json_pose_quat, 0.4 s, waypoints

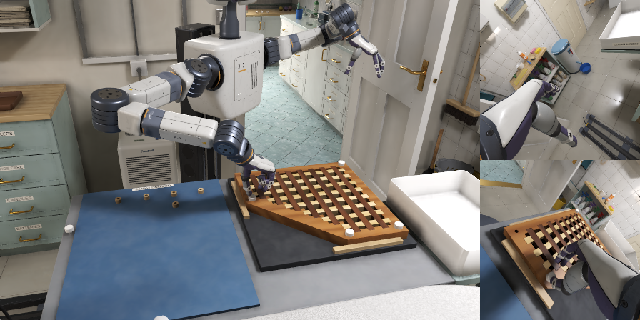R 400 -344 78, 0 -1 -100, 33 94 -1, 31, tips 15 24 124, 24 70 126, 6 70 125, -10 41 66, -22 39 57. L 450 299 279, 0 0 -100, -96 -30 0, 96, tips 15 12 123, 21 -106 124, 4 -106 125, -13 -107 122, -28 -104 102. Base. Camera 921 -1163 700, -51 72 -48, 81 58 1
{"right": {"position": [0.400, -0.344, 0.078], "rotation": [0.002, 0.168, 0.986, -0.006], "gripper": 0.031, "thumb": [0.015, 0.024, 0.124], "index": [0.024, 0.070, 0.126], "middle": [0.006, 0.070, 0.125], "ring": [-0.010, 0.041, 0.066], "little": [-0.022, 0.039, 0.057]}, "left": {"position": [0.450, 0.299, 0.279], "rotation": [0.000, -0.805, 0.593, -0.002], "gripper": 0.096, "thumb": [0.015, 0.012, 0.123], "index": [0.021, -0.106, 0.124], "middle": [0.004, -0.106, 0.125], "ring": [-0.013, -0.107, 0.122], "little": [-0.028, -0.104, 0.102]}, "base": [0.000, 0.000, 0.000]}

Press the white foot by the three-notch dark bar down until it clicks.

{"right": {"position": [0.404, -0.334, 0.064], "thumb": [0.014, 0.024, 0.124], "index": [0.024, 0.069, 0.126], "little": [-0.022, 0.039, 0.059]}, "left": {"position": [0.451, 0.299, 0.279], "rotation": [0.001, -0.805, 0.593, -0.002]}}
